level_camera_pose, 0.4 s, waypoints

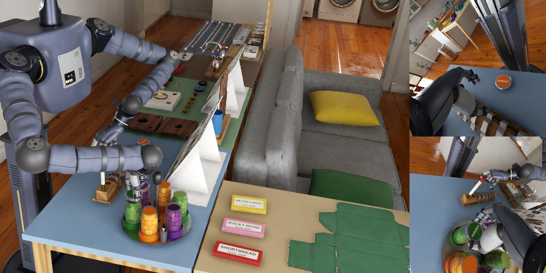R -169 897 1258, -1 100 2, -41 -3 91, 46, tips 15 12 124, 24 74 126, 6 74 125, -10 43 56, -22 42 51. L -320 953 1574, -1 100 -1, 82 2 57, 66, tips 14 -6 125, 24 -87 126, 6 -87 126, -10 -40 66, -21 -39 59. Base. Camera 1034, 3 48 88, 100 -7 0
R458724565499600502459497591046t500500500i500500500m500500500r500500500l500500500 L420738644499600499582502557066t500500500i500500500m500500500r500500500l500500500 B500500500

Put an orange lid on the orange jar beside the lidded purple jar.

R458724564499600502459497591032t501517498i499491499m500492498l501499501 L407747653498600498584503554067
